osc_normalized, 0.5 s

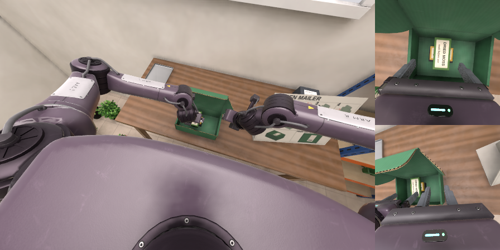R 441 -97 1022, 50 18 -85, -1 -98 -22, 35. L 436 86 930, 41 -1 -91, -1 -100 1, 110. Base. Camera 113 16 1557, 40 12 -91, 28 -96 0

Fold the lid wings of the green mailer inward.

[0.031, -0.423, -0.023, -0.063, -0.321, -0.057, -1.00, -0.010, 0.704, 0.202, -0.058, -0.338, 0.015, -1.00, 0.000, 0.000, 0.000]
